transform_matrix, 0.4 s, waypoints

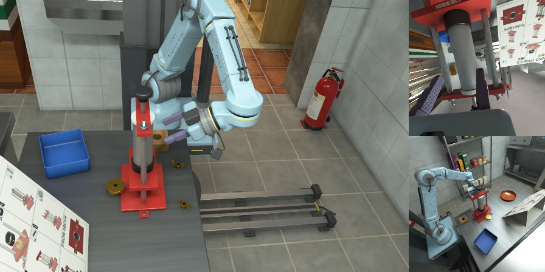R 509 -16 208, -1 -87 -50, 100 -1 0, 62. Camera 1186 -103 804, -74 19 -65, 16 98 11
matrix: 0.009 1.000 -0.009 0.509 0.498 -0.012 -0.867 -0.016 -0.867 0.004 -0.499 0.208; gripper: 0.062

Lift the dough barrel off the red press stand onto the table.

matrix: -0.001 1.000 0.002 0.508 0.470 0.002 -0.882 -0.035 -0.882 0.000 -0.470 0.217
